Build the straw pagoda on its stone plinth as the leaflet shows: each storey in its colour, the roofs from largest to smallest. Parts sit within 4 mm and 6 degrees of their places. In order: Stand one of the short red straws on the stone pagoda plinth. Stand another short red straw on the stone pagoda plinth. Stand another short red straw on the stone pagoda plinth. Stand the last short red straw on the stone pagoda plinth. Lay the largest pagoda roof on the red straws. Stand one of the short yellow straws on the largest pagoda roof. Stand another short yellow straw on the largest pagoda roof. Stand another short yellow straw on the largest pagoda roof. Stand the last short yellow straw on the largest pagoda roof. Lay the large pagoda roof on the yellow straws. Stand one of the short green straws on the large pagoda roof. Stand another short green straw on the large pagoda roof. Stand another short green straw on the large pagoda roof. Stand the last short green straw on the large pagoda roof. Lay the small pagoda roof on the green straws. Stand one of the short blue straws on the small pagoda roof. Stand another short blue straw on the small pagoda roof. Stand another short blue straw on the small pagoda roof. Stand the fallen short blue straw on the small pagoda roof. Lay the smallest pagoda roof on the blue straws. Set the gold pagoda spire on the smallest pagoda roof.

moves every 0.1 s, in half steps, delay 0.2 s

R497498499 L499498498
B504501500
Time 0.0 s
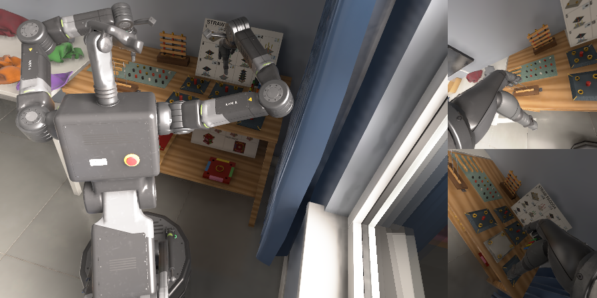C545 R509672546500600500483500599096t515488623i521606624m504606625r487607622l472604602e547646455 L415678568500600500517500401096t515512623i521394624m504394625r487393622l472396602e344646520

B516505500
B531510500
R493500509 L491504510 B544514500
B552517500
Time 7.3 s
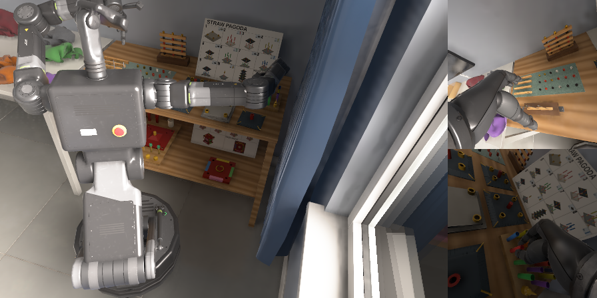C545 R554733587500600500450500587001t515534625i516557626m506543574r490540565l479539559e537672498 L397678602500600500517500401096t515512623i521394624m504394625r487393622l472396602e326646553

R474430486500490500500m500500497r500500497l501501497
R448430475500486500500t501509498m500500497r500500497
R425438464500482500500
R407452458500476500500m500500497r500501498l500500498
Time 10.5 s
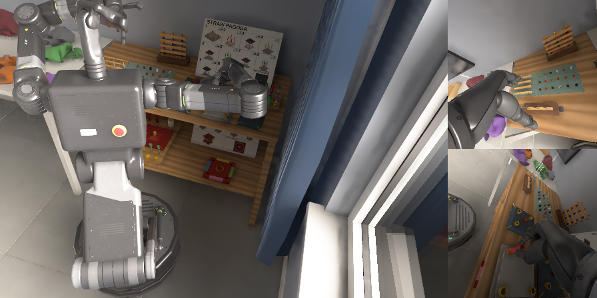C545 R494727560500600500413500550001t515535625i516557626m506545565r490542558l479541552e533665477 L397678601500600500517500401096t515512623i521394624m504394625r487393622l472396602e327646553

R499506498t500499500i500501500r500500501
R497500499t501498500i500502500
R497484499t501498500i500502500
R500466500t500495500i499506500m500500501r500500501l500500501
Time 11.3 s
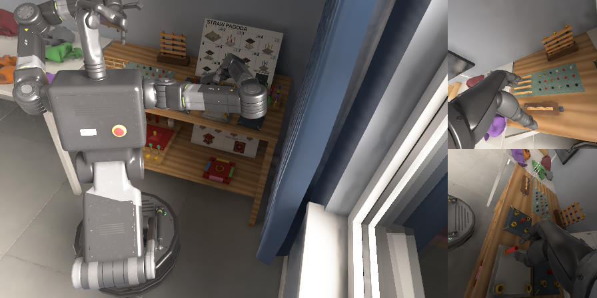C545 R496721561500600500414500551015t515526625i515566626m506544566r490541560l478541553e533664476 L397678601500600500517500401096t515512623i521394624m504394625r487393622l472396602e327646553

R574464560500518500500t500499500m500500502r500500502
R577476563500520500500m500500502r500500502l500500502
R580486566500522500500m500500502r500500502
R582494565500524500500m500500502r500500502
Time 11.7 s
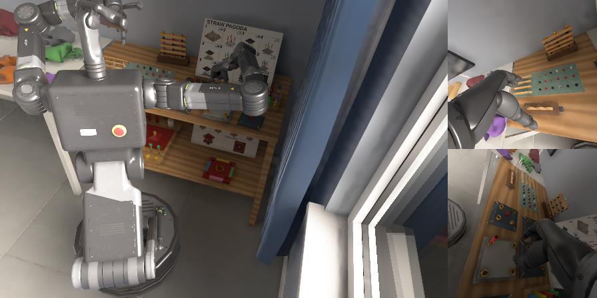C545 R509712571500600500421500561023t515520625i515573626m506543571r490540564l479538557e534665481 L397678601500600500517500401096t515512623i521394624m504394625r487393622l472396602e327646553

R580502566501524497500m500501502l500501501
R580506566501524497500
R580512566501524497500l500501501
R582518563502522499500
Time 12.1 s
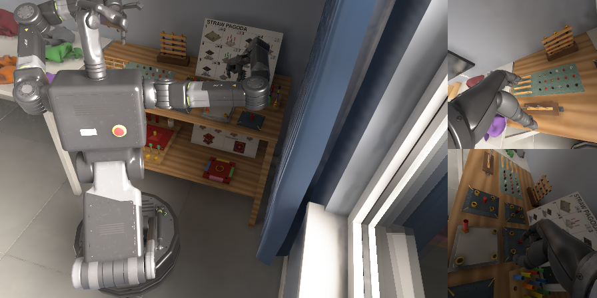C545 R526712585499600500432500573023t515520625i515574626m506543573r490540566l479538558e536667492 L397678602500600500517500401096t515512623i521394624m504394625r487393622l472396602e327646553

R578524560501520497500
R571528557501518497500
R556534545501514497500
R540536532501510497500
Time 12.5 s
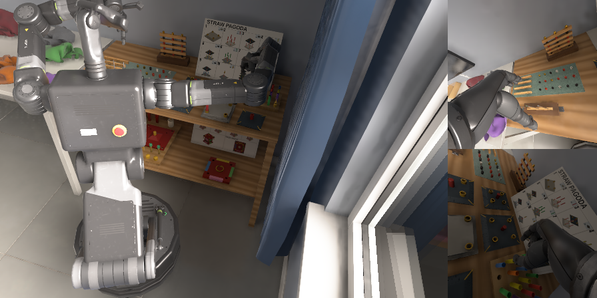C545 R543716599499600500444500583023t515520625i515574626m506543574r490540566l479539559e537673505 L397678602500600500517500401096t515512623i521394624m504394625r487393622l472396602e326646553

R523530517501506497500
R508522505
R500512500
hold
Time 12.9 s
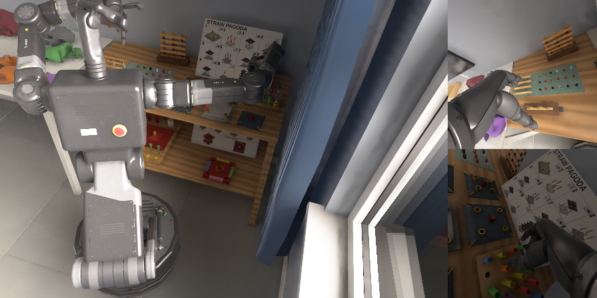C545 R550724605500600500450500586023t515520625i515574626m506543574r490540566l479539559e536677514 L397678602500600500517500401096t515512623i521394624m504394625r487393622l472396602e326646553

hold
hold
R499518498500502500500t500504500i500495500
R501538497t500506500i500493500
R501538497t500506500i500493500
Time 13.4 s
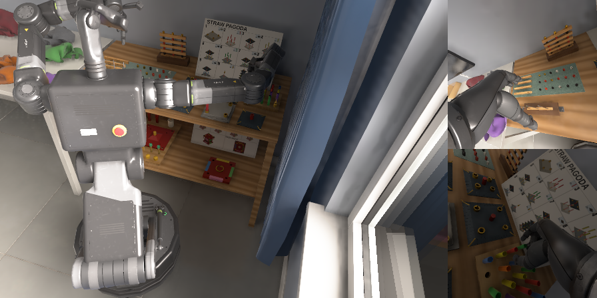C545 R550725605500600500450500586023t515520625i515574626m506543574r490540566l479539559e536677514 L397678602500600500517500401096t515512623i521394624m504394625r487393622l472396602e326646553

R499522498t500505500i500493500
R497510499t500505500i501493500
Rt500505500i501493500
R497498499t500505500i501493500
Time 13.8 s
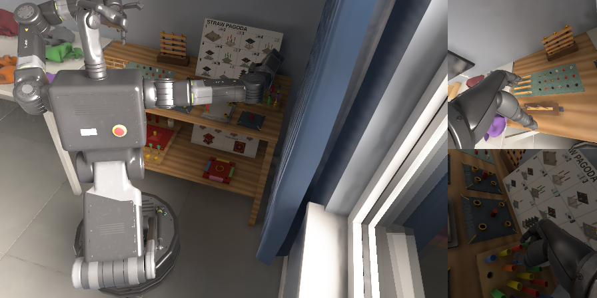C545 R551732605500600500450500587013t515527625i515566626m506543574r490540566l479539559e536678515 L397678602500600500517500401096t515512623i521394624m504394625r487393622l472396602e326646553

Rt500505500i501493500
Rt500505500i501493500
Rt499502499
R499494498t500506498i501493497r500501499
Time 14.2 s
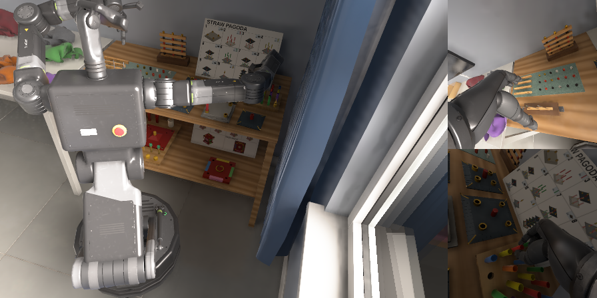C545 R551733605500600500450500587003t515532625i516558626m506543574r490540566l479539559e536678515 L397678602500600500517500401096t515512623i521394624m504394625r487393622l472396602e326646553

R499478498t501509497i501491496m500500497r500500497l501500498
R497458497
R486438492500502500500t501511497i501491497m500500497r500500497l501500497
R473426485500506500500t501510498m500500497r500500497
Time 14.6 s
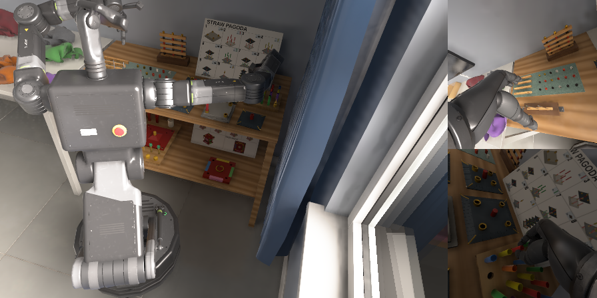C545 R551732606500600500450500587002t515533625i517555626m506544573r490540565l479539559e536678515 L397678602500600500517500401096t515512623i521394624m504394625r487393622l472396602e326646553

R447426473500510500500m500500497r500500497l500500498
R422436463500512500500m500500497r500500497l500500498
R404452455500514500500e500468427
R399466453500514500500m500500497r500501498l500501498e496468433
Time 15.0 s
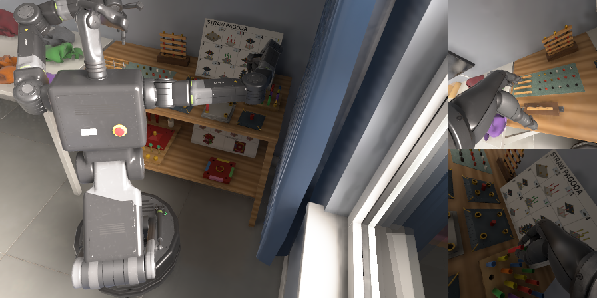C545 R545718603500600500454500589001t515534625i516556626m506544569r490540561l479539556e537674509 L397678602500600500517500401096t515512623i521394624m504394625r487393622l472396602e326646553

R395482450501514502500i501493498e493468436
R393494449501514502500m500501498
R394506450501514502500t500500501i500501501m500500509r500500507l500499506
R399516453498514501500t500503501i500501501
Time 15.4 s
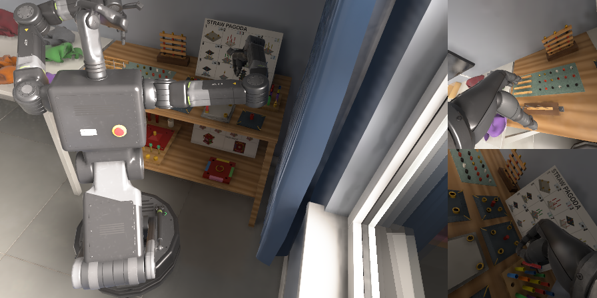C545 R525711593501600500463500593000t515539624i517550625m507544566r490540559l479540553e536666494 L397678602500600500517500401096t515512623i521394624m504394625r487393622l472396602e326646553

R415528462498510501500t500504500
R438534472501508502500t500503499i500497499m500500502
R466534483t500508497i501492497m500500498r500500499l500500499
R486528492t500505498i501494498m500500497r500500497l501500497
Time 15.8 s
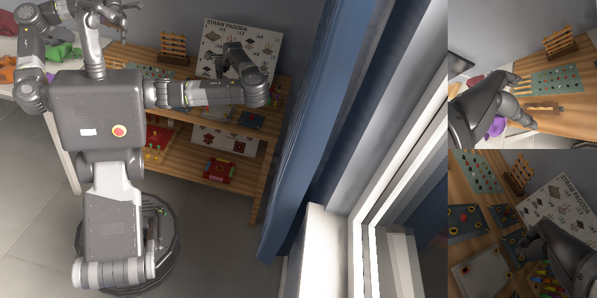C545 R505714584501600500472500596000t515539625i517552626m507544574r490540565l478539559e534660487 L397678601500600500517500401096t515512623i521394624m504394625r487393622l472396602e327646553

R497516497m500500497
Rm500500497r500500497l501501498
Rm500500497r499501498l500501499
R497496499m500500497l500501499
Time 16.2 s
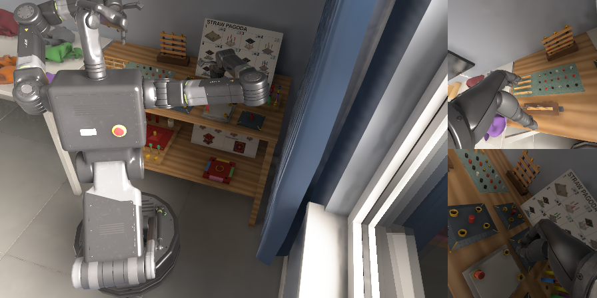C545 R501721582500600500474499597000t515540624i517551625m507544572r490540563l479539557e534659486 L397678602500600500517500401096t515512623i521394624m504394625r487393622l472396602e327646553

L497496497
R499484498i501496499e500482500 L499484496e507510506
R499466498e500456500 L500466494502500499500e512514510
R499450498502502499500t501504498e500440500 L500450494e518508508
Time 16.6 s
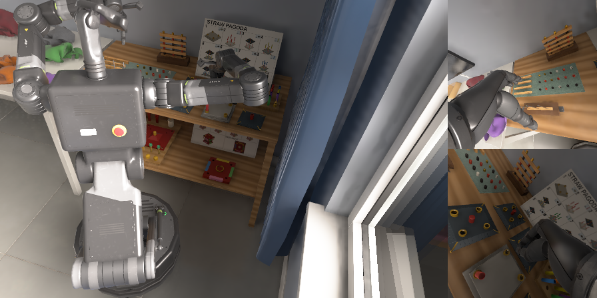C545 R501721582500600500474500596000t515540624i517551625m507544568r490541561l479540555e534659486 L397678601500600500517500401096t515512623i521394624m504394625r487393622l472396602e327646553

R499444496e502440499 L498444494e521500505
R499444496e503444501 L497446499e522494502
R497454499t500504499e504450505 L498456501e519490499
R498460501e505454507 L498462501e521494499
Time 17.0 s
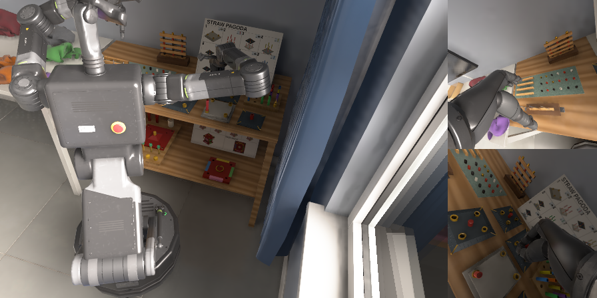C545 R501712582500600501475499597000t515540624i517551626m507544568r490541561l479540555e534648486 L397669601500600501517501401096t515512623i521394624m504394625r487393622l472396602e329647555

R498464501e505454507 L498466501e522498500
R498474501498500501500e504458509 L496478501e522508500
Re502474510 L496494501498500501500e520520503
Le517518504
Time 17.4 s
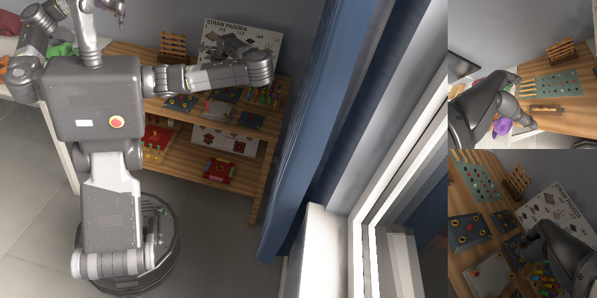C545 R501703582500600501475499597000t515539624i517550625m507544568r490541561l479540555e535638487 L397660601500600501517500401096t515512623i521394624m504394625r487393622l472396602e333646554

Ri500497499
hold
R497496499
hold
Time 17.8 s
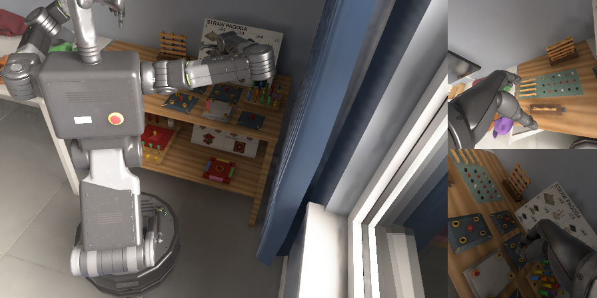C545 R501702582499600500474500597000t515539624i517550625m507544568r490541561l479540555e535635488 L397660601500600499517499401096t515512623i521394624m504394625r487393622l472396602e335649555

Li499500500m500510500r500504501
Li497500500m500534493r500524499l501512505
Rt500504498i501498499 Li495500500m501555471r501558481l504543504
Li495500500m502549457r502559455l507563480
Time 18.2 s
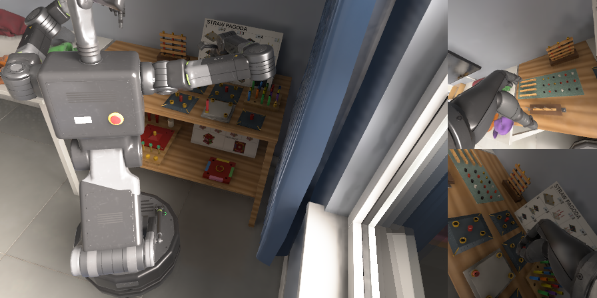C545 R501702582500600500474500597000t515539624i517551625m507544568r490541561l479540555e535635488 L397659601500600500517500401096t515512623i521394624m504396625r487394622l472396602e335649555

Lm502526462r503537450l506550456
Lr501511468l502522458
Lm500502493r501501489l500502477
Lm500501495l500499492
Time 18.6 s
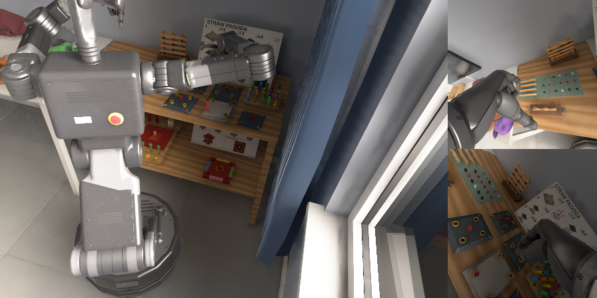C545 R501702582500600500474500597000t515538624i518549625m507544568r490541561l479540555e535635488 L397659601500600500517500401072t515512623i515395624m506455585r489459581l478460585e335649555

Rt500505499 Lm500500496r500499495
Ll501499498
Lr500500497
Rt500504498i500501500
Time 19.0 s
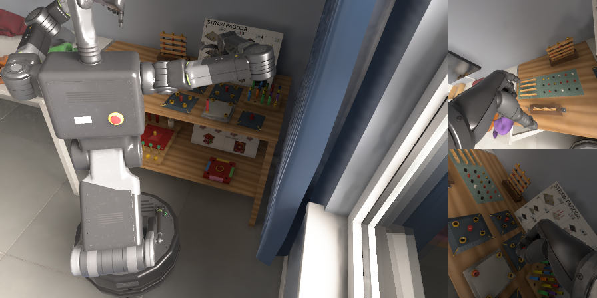C545 R501702582500600500474500597000t515538624i518549625m507544568r490541561l479540555e535635488 L397659601500600500517500401072t515512623i515395624m506457575r490460569l478462561e335649555

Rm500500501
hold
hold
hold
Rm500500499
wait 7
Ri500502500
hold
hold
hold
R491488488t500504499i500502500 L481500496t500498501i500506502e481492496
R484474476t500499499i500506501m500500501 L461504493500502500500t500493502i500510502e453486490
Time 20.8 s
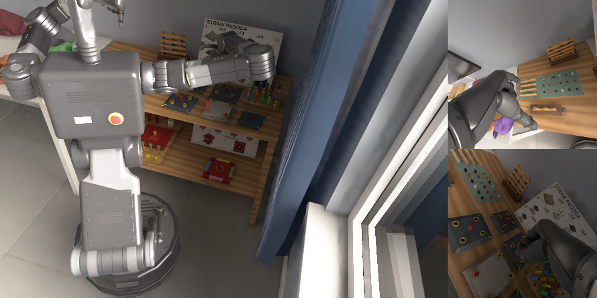C545 R501702582500600500474500597000t515537624i518548625m507544568r490541561l479540555e535635488 L397659601500600500517500401072t515512623i515395624m506456575r490460566l479461560e335649555

R476456460t500489500i499518503m500500504r500500502l500500502 L434508489502504499500t500489501e419480479
R468444450t500481500i499521501m500500506l500499504 L415512483500506500500t500494501i500505500e399470465
R464436439t500482501i497525501 L397514481500508500500t500497500e385468451
R463430435t500490500i498518499r500500502 L392514479499510498500e391496449
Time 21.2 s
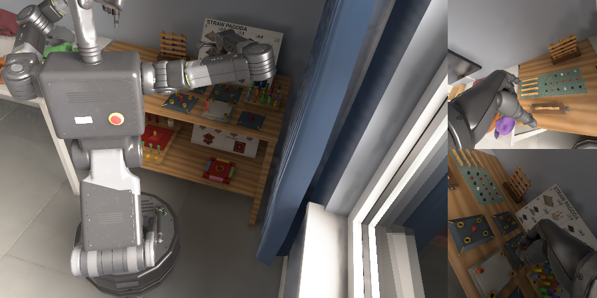C545 R499698578500600500474500597000t514535623i518552626m507543569r490541561l479540556e533632484 L391661601500600500515500401062t515507624i515404626m506456575r490460566l479461560e326646553

R461428431t500497500i498507499r500500502 L390518480499510498500e399520448
R459428432 L390518482500512500500t500500499e406528444
R459426432t500501500r500500501 L390516482500512500500t500499500i500503500m500500499l500500499
R459428432i500499499r500499501e483518444 L388518480498512501500t500494501i500508501m500500498r500500498l500500498
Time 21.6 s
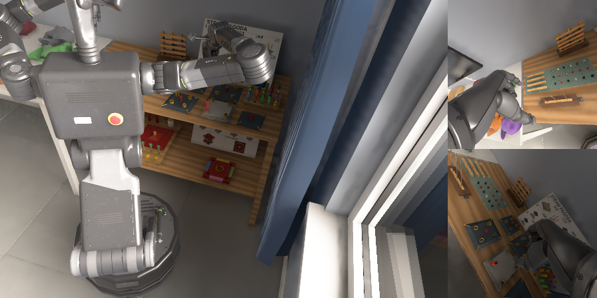C545 R491684565500600501475499597027t515518624i515577627m507544574r490541564l478539559e528627470 L369664596500600500509500400057t515503625i515405625m506456575r490460566l479461560e303645542

R461430436e496536461 L386518481500512500500t500499500i500501500m500501500r499500500l500500499
R465434441e509548479 L390518482500512500500i500497500m500500501l500500501
R470442449t500501500i500499500e507534489 L389518484500512500500m500500501r500500501l500500501e439538423
R474454460t500501501e508522499 L391516483500512500500
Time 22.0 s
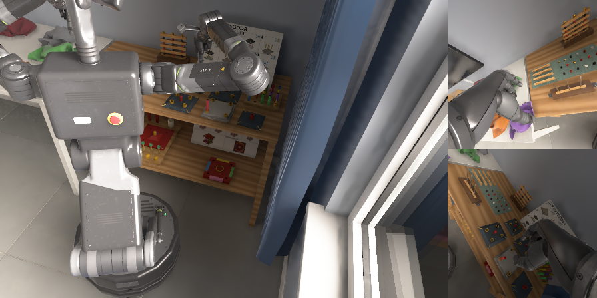C545 R483669551500600501475499597025t515519624i515574625m507544574r490540566l478539559e525629458 L346668592500600501500501400051t515500625i515410626m506456573r490460565l479461559e285651528

R481468473e510516509 L389518484500512500500
R487478483e511514513 L391518483500510500500
R495488493e505508509 L391520483498510501500
L398518485500508500500
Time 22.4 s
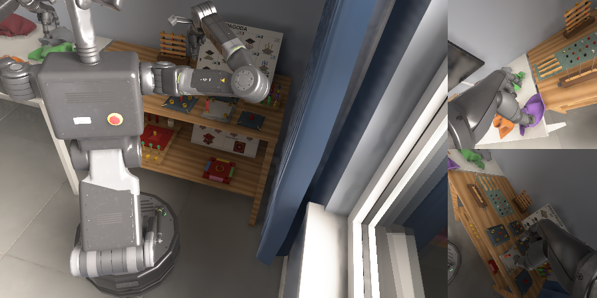C545 R478660541500600501475499597024t515520625i515573625m507544574r490540566l478539559e526635456 L323672588500600501491501400055t515502625i515406626m506456574r490460566l479461560e273658511

R501500502499500498500 L412514488500506500500
L428512491500504500500
L450508493500504500500
L469504497
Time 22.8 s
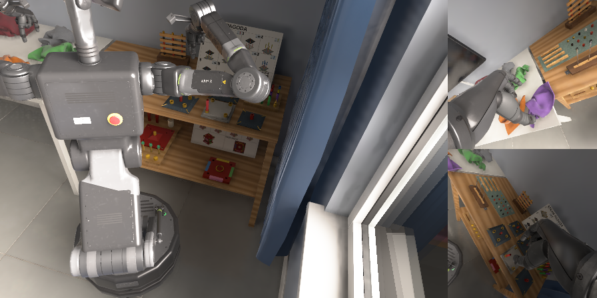C545 R477658540500600501474499597023t515520625i515573625m507544574r490540566l478539559e527637457 L302676584501600501485501401056t515502625i515406626m506456574r490460566l479461560e268660496

L485502499
hold
hold
hold
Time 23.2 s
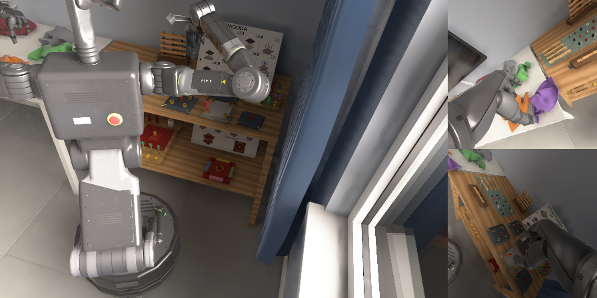C545 R477658540500600500475500597023t515520625i515573625m507544574r490540566l478539559e527636457 L294677583501600501484501401056t515502625i515406626m506456574r490460566l479461560e267661492

hold
hold
R502500506 L501498504
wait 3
R499500503
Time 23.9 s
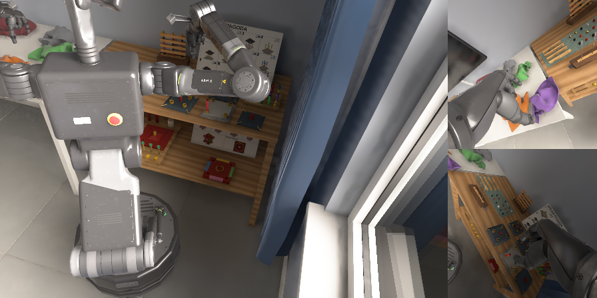C545 R477658541500600500474500597023t515520625i515573625m507544574r490540566l478539559e527636458 L294677583501600501484501401056t515502625i515406626m506456574r490460566l479461560e267661492

B500500498
B501499493
B502498486
L501500504 B503497478
B504496472
